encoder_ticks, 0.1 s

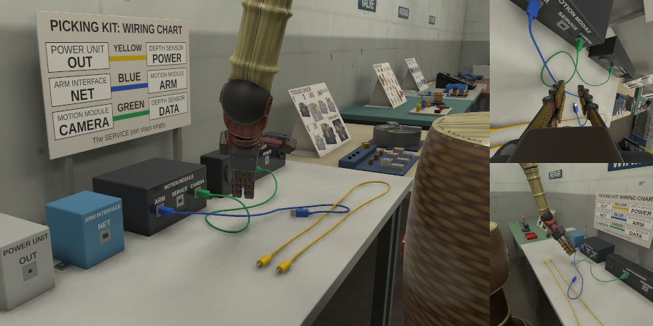R joints 0 18 63 85 -105 38 76, 570 -160 110, 35 -59 -73, 27 -68 68, 28. Torso joints 416. Base. Camera 95 666 405, 48 -84 -25, -87 -50 1
2046,2249,2767,3011,855,2476,2915,28,416,0,0,2048

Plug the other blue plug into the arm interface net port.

2210,2172,2786,3046,728,2272,2883,28,416,0,0,2048
